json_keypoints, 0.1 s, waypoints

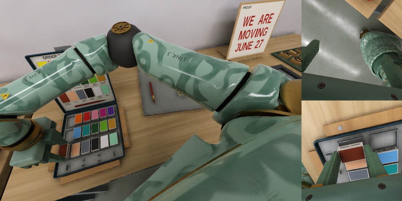R 419 118 41, -1 0 -100, 92 -38 0, 43. L 324 404 193, 0 0 -100, 0 -100 0, 110. Base. Head -39 53. Camera 164 -47 431, 47 -38 -80, -63 -78 0
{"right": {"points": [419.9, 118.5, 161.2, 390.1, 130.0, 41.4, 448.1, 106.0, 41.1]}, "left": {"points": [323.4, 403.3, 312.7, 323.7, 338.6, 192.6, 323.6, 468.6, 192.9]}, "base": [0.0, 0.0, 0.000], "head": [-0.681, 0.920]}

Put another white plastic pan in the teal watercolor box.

{"right": {"points": [419.8, 119.1, 159.1, 396.7, 127.9, 39.0, 442.4, 108.2, 39.1]}, "left": {"points": [323.5, 402.9, 312.5, 323.5, 337.9, 192.5, 323.5, 467.9, 192.5]}, "base": [0.2, 0.2, 0.000], "head": [-0.678, 0.920]}
